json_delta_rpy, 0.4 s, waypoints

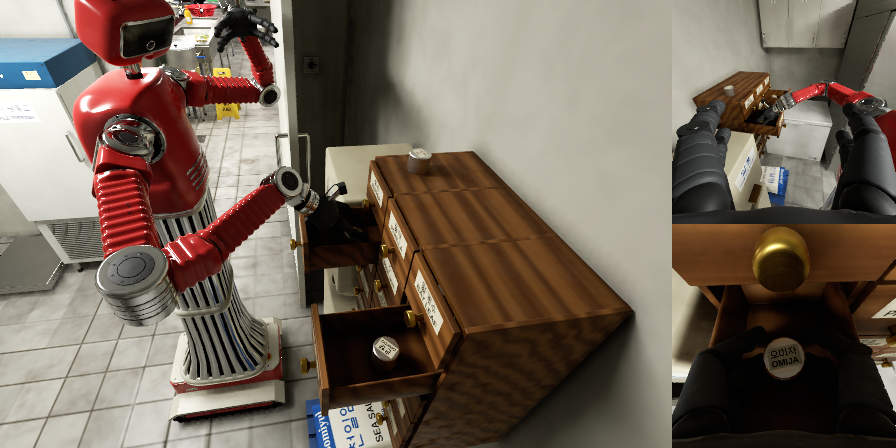R 537 -339 1292, 77 0 -64, 0 -100 0, 40, tips 18 -28 147, 18 28 147, -18 29 146, -18 -29 147. L 298 64 1653, 19 -97 -18, -98 -18 -4, 126, tips 18 74 147, 18 -74 147, -18 -74 147, -18 74 147. Camera 365 -950 1848, 14 75 -64, 99 -16 3

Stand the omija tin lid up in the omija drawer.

{"right": {"position": {"x": -0.1, "y": -0.3, "z": -1.1}, "grip": 0.46, "thumb": {"thumb_x": 0.0, "thumb_y": -9.9, "thumb_z": 0.0}, "index": {"index_x": 0.0, "index_y": 9.6, "index_z": 0.0}, "middle": {"middle_x": 0.0, "middle_y": 0.1, "middle_z": -0.9}, "ring": {"ring_x": 0.0, "ring_y": -0.2, "ring_z": -1.3}}, "left": {"position": {"x": 0.0, "y": -0.1, "z": 0.0}}}
